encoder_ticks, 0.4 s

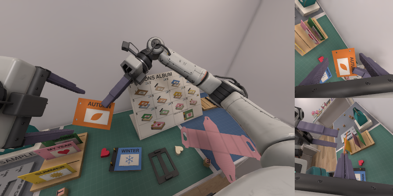R joints 79 38 -56 89 -55 82 6, 451 -31 1050, -21 81 -55, 65 -31 -69, 1. L joints 121 43 -87 129 -95 74 148, 438 60 1064, 60 -30 -74, 60 -45 66, 106. Torso joints 278. Base. Head -26 36. Camera 149 -38 1264, 73 -35 -58, -43 -90 0
2941,2480,1413,3060,1425,2981,2115,1,3422,2533,1054,3519,963,2891,3733,106,278,0,0,2048,1755,2452

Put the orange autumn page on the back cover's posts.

2921,2509,1427,3076,1457,2981,2129,0,3416,2530,1050,3516,954,2887,3733,106,278,0,0,2048,1756,2452
